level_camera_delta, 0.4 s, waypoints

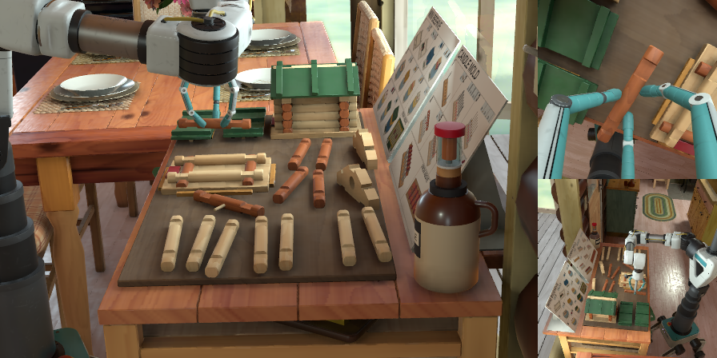R -139 538 1809, 0 100 0, -14 0 -99, 31, tips 0 -15 201, 22 13 200, -21 13 200. Base. Camera 620, -2 35 94, 100 4 0

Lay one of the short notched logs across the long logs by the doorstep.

R482500436499558501486t500510497i499493499m502492499
